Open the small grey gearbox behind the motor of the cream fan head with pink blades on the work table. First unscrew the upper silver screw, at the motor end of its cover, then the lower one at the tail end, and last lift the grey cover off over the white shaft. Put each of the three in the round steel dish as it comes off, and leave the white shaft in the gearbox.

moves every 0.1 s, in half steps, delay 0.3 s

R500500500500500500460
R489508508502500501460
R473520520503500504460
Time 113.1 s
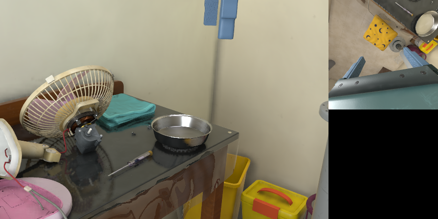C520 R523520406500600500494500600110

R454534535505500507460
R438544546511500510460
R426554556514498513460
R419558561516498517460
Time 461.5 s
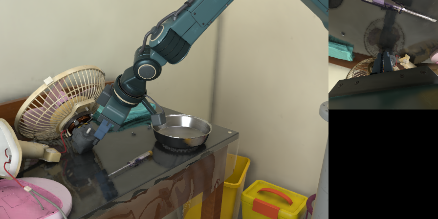C520 R470589461454582534477526406010

R500500500483530512500
R500500500467560526500
R500500500457576533500
R500500500455580534500
R500500500455582534500
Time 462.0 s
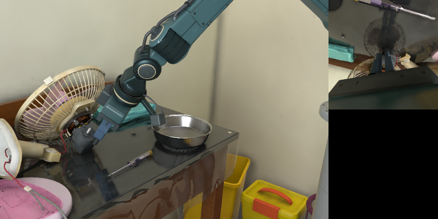C520 R470589461454582534462517409010

R500500500455580534500
R500500500455580534500
R500500500455582534500
R500500500455582534500
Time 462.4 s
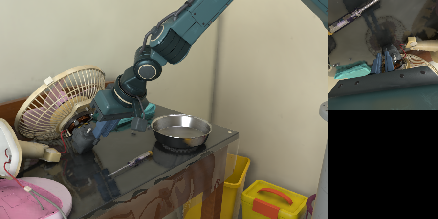C520 R470589461454582534419478445010

R500500500455582534500
R500500500455580534500
R500500500455580534500
R500500500455582534500
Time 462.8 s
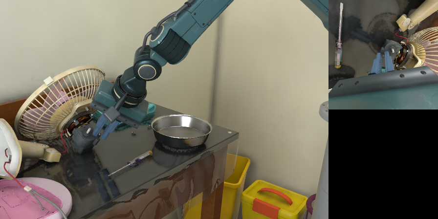C520 R470589461454582534415449509010

R500500500455582534500
R500500500455580534500
R500500500455580534500
R500500500454582535500
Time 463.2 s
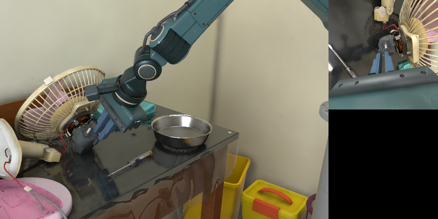C520 R470589461454582535452445568010

R500500500455582534500
R500500500455582534500
R500500500455582534500
R500500500455580534500
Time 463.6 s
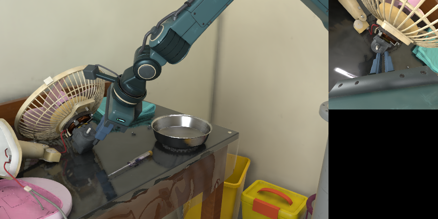C520 R470589461454582534512468594010

R500500500454580535500
R500500500454582535500
R500500500455582534500
R500500500455582534500
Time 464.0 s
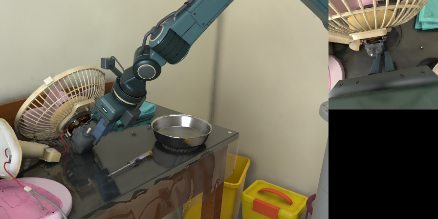C520 R470589461454582534567506574010

R500500500455580534500
R500500500455580534500
R500500500455580534500
R500500500455582534500
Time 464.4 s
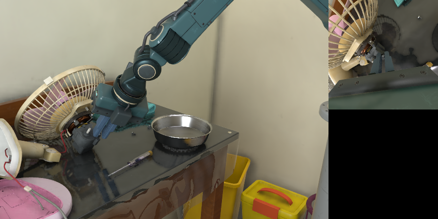C520 R470589461454582534589545510010

R500500500454582535490
R500500500454582535500
R500500500455580534500
R500500500463566526500
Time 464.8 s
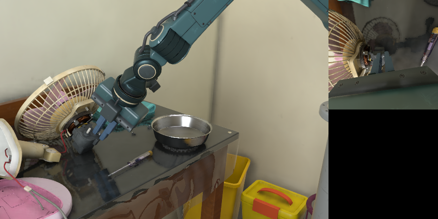C520 R470589461454582534567557453010

R500500500480536515500
R500500500503496499500
R500500500525456481500
R500500500539430470500
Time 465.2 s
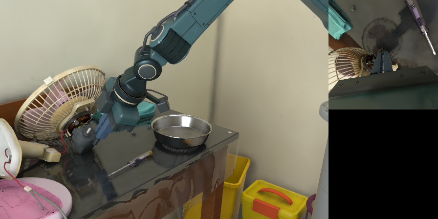C520 R470589461454582534521547415005

R500500500544422468500
R500500500545420466500
R500500500545418466500
R500500500545418466500
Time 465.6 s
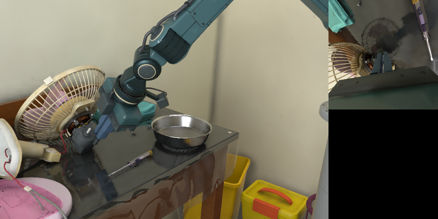C520 R470589461454582534554556437005

R500500500545418466500
R500500500546418465500
R500500500545418466500
R500500500545420466500
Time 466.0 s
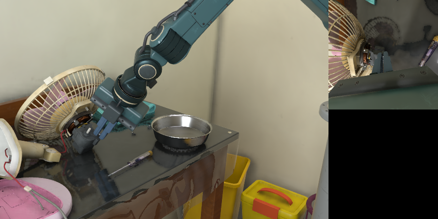C520 R470589461454582534587550498005

R500500500545418466500
R501500498545418466500
R501500498545418466500
R501500498545420466500
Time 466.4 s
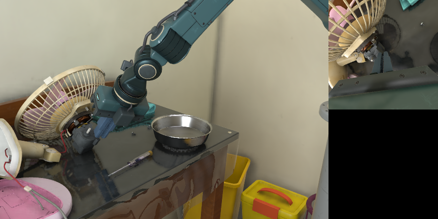C520 R470589461454582534578518560005

R500500500545420466500
R500500500545418466500
R500500500545418466500
R500500500546418465500
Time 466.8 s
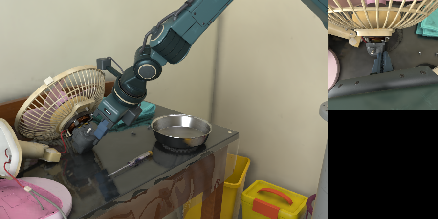C520 R470589461454582534531478593005

R500500500546418465500
R500500500545418466500
R500500500545418466500
R500500500545418466500
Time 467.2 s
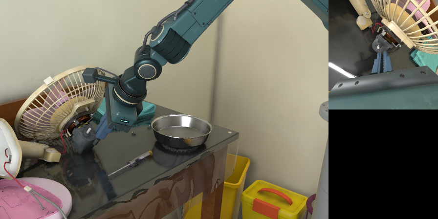C520 R470589461455582534468449580005

R500500500545418466500
R500500500545418466500
R500500500547418467500
R500500500547418467500
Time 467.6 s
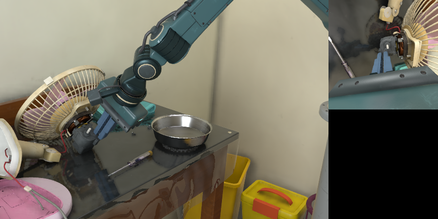C520 R470589461454582534418446520005

R500500500545418466500
R500500500545420466500
R500500500545418466500
R500500500545418466500
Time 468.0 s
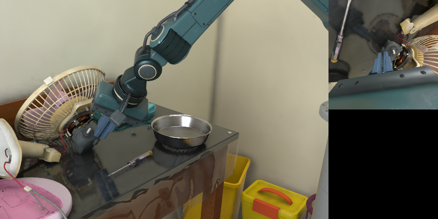C520 R470589461454582534415471455005

R500500500546418465500
R500500500545422466500
R500500500528448478500
R500500500511478492500
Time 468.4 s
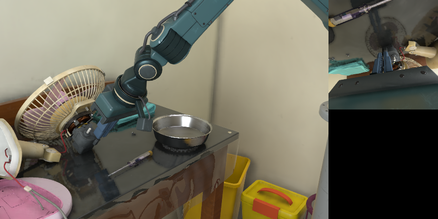C520 R470589461454582534447506415005

hold
hold
R500500500500500500510
R500500500500500500505
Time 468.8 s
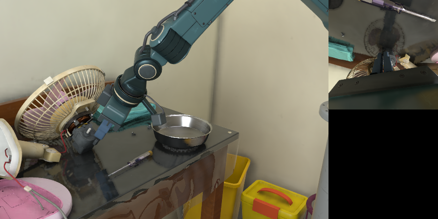C520 R470589461454582534477526406005

hold
hold
R500500500493514505500
R500500500475546519500
R498500499462570528500
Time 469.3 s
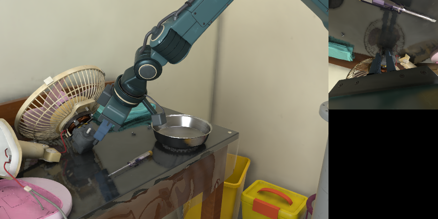C520 R470589461454582534477526406010

R500500500456580532500
R500500500455580534500
R500500500455580534500
R500500500455580534500
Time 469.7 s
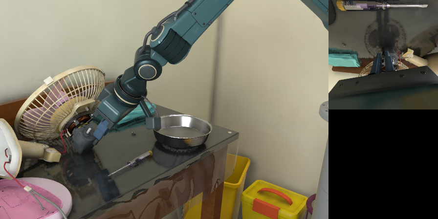C520 R470589461454582534443503418010

R500500500455582534500
R500500500455582534500
R500500500455582534500
R500500500455582534500
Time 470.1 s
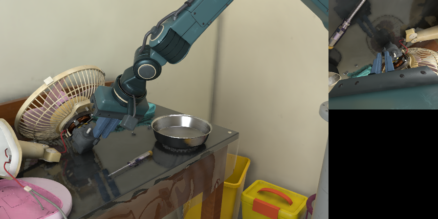C520 R470589461454582534412465467010

R500500500455580534500
R500500500455580534500
R500500500455580534500
R500500500455582534500
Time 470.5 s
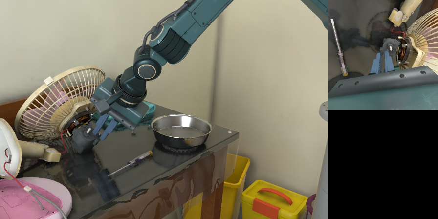C520 R470589461454582534424444533010

R500500500455582534500
R500500500455580534500
R500500500455580534500
R500500500455582534500
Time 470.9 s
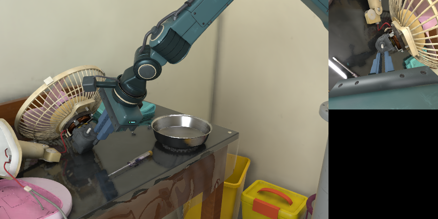C520 R470589461454582534473451583010

R500500500455582534500
R500500500455582534500
R500500500455580534500
R500500500455580534500
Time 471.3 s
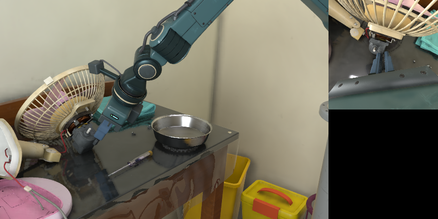C520 R470589461454582534543486589010

R500500500455580534500
R500500500455580534500
R500500500455580534500
R500500500455582534500
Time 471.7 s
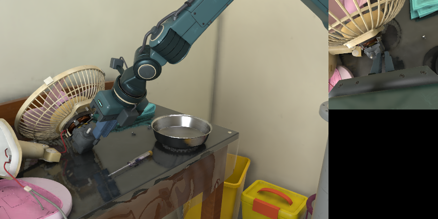C520 R470589461454582534580521556010

R500500500455582534500
R500500500455582534500
R500500500455580534500
R500500500457580535490
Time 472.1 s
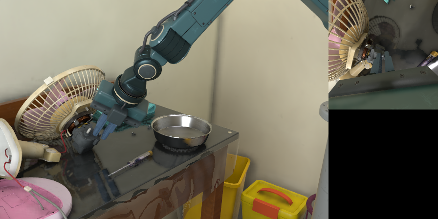C520 R470589461454582534584553485010

R500500500455582534500
R501500498457578533500
R500500500472552522500
R500500500489518508500
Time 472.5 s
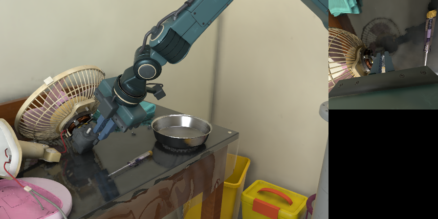C520 R470589461454582534550556434010

R500500500512476488500
R500500500533440474500
R500500500543422467500
R500500500544420468500
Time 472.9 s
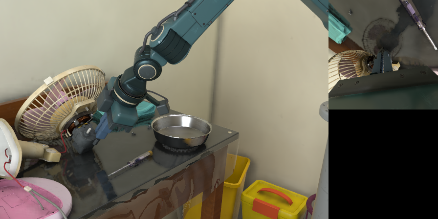C520 R470589461454582534528550418005

R500500500545420466500
R500500500545418466500
R500500500545418466500
R500500500545418466500
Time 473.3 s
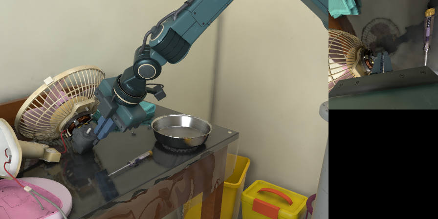C520 R470589461454582534571557458005

R500500500545420466500
R500500500545418466500
R500500500545418466500
R500500500546418465500
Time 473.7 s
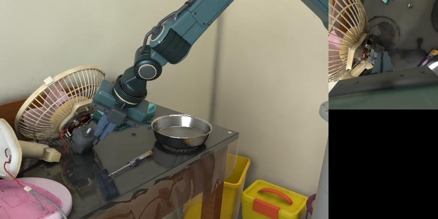C520 R470589461454582534588536532005

R500500500546418465500
R500500500545418466500
R498500499545418466500
R498500499545418466500
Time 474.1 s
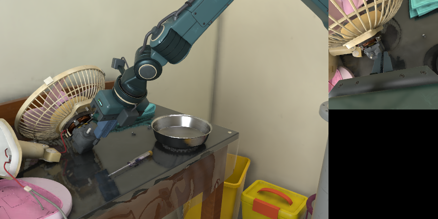C520 R470589461455582534564503577005

R498500499545418466500
R500500500545418466500
R500500500545418466500
R500500500545418466500
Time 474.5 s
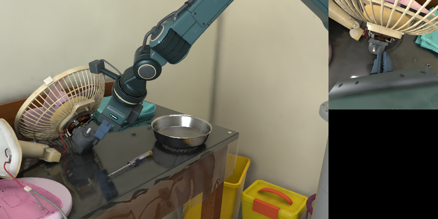C520 R470589461454582534507465593005

R500500500545418466500
R500500500545418466500
R500500500545418466500
R500500500546418465500
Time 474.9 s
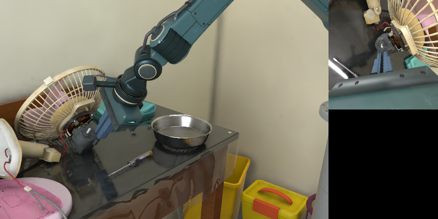C520 R470589461454582534447444564005

R500500500545420466500
R500500500545418466500
R500500500545418466500
R500500500545418466500
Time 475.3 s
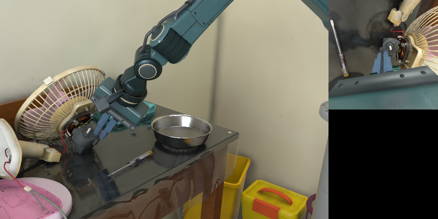C520 R470589461454582534413451503005

R500500500545420466500
R500502500545420466500
R500502500545418466500
R500502500546418465500
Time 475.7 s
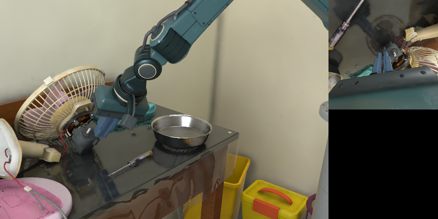C520 R470589461454582534426486435005

R500502500538432472500
R500502500521462484500
hold
hold
